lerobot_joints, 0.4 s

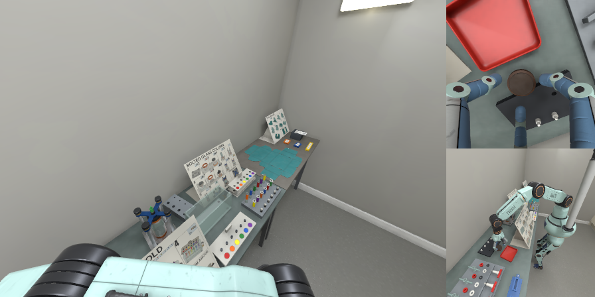R joints -44 62 61 -4 53 19, 462 455 68, 0 0 -100, 89 46 0, 64, tips 0 -40 147, 34 20 147, -35 20 147. Torso joints 309. Base. Camera 30 143 804, 57 -63 -53, -74 -67 0
{"j1.pos": -43.5, "j2.pos": 62.1, "j3.pos": 60.8, "j4.pos": -4.3, "j5.pos": 53.2, "j6.pos": 18.8, "grip.pos": 45, "thumb_x.pos": 0.0, "thumb_y.pos": -40.1, "thumb_z.pos": 146.7, "index_x.pos": 34.2, "index_y.pos": 20.0, "index_z.pos": 146.9, "middle_x.pos": -35.0, "middle_y.pos": 20.1, "middle_z.pos": 146.7, "t1.pos": 309.3, "forward.pos": 0.0, "left.pos": 0.0, "turn_left.pos": 0.0}

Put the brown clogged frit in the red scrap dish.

{"j1.pos": -42.4, "j2.pos": 63.5, "j3.pos": 57.4, "j4.pos": -4.1, "j5.pos": 55.2, "j6.pos": 33.3, "grip.pos": 45, "thumb_x.pos": 0.0, "thumb_y.pos": -40.2, "thumb_z.pos": 146.7, "index_x.pos": 33.7, "index_y.pos": 19.7, "index_z.pos": 146.8, "middle_x.pos": -35.0, "middle_y.pos": 20.3, "middle_z.pos": 146.7, "t1.pos": 309.3, "forward.pos": 0.0, "left.pos": 0.1, "turn_left.pos": 0.0}
